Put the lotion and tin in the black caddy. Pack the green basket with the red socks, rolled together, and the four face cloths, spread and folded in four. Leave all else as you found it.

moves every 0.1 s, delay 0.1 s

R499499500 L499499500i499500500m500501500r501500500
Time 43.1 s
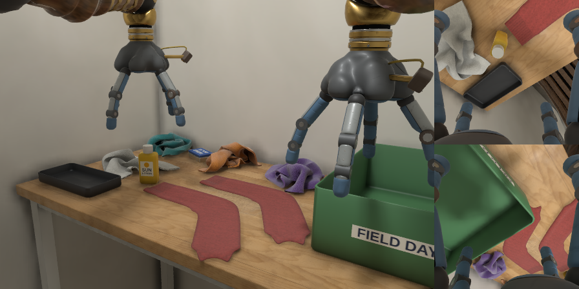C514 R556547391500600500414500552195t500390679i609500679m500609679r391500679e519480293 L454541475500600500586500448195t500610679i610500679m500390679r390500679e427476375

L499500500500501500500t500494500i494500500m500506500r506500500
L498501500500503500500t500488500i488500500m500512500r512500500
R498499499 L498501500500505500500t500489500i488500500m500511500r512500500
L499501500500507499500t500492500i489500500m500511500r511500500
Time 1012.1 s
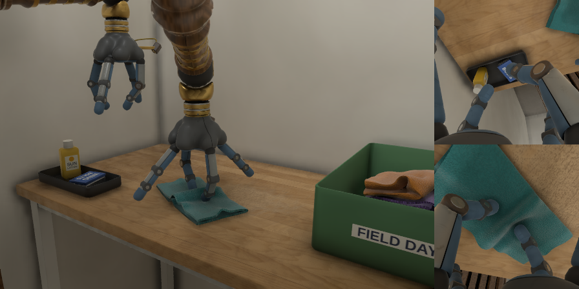C514 R488581453501600500551499414041t500471679i646500657m500532679r354500658e486464359 L436535490500600500599500484037t500512679i616500677m500455678r371500671e371466409

Rt500505500m500496500
Rt500505500m500495500
Rt500505500
Rt500505500m500495500
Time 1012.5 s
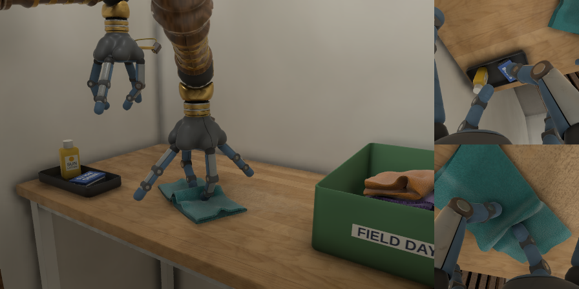C514 R488581453501600500551499414031t500477679i646500657m500527679r354500658e486464359 L436535490500600500599500484037t500512679i616500677m500455678r371500671e371466409

Rt500505500m500495500
Rt500505500m500495500
Rt500506500m500494500
Rt500506500m500494500
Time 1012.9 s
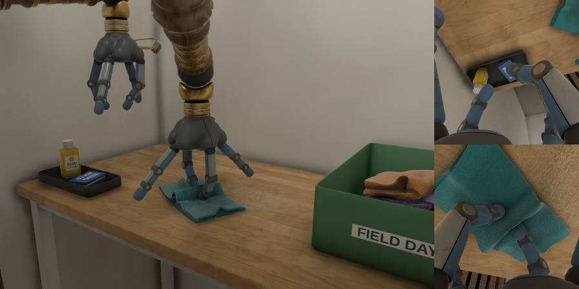C514 R488581453501600500551499414021t500482679i646500657m500523679r354500658e486464359 L436535490500600500599500484037t500512679i616500677m500455678r371500671e371466409

Rt500506499m500494499
Rt500507499m500494499
Rt500507499m500494499
Rt500502499m500498499
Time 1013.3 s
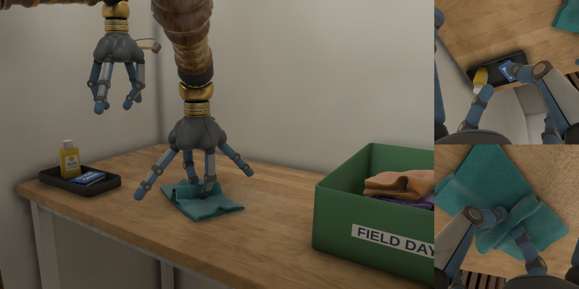C514 R488581453501600500551499414010t500488680i646500657m500518679r354500658e486464359 L436535490500600500599500484037t500512679i616500677m500455678r371500671e371466409

Rt500508495i497500503m500489494r503500502
Rt500514492i493500506m500481490r507500506
Rt500516490i493500506m500477487r508500506
Rt500515491i492500506r508500506
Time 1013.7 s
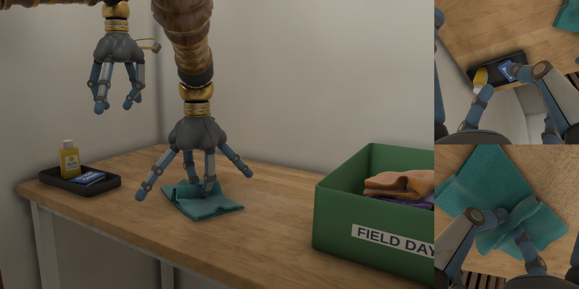C514 R488581453501600500551499414006t500490679i642500661m500516679r359500662e486464359 L436535490500600500599500484037t500512679i616500677m500455678r371500671e371466409

Ri492500506r508500506
Ri492500506r508500505
Ri492500505r508500505
Ri492500505r508500505
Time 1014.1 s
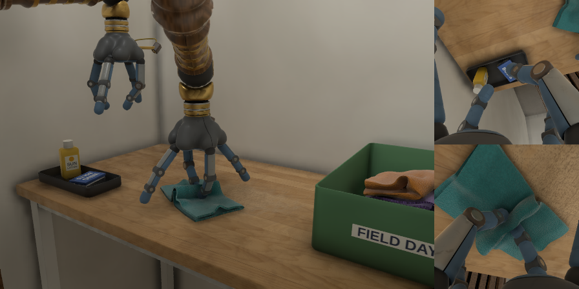C514 R488581452501600500551499414005t500491679i634500667m500516678r368500668e486464359 L436535490500600500599500484037t500512679i616500677m500455678r371500671e371466409

Ri492500505r508500505
Ri492500505r509500505
Rr508500504
Rr506500503
